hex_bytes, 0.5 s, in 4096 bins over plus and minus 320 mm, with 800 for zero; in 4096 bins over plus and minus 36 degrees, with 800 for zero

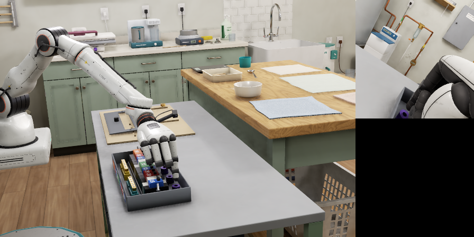R -39 545 1279, 22 90 -38, 26 -43 -86, 0, tips 30 62 114, 25 68 177, 9 62 105, -14 57 94, -32 55 85. Base. Camera 605, -1 27 96, 100 5 0

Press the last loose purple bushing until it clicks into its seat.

7FE7E982A800800800FFF800800800800800800800800800800800800800800800800800800
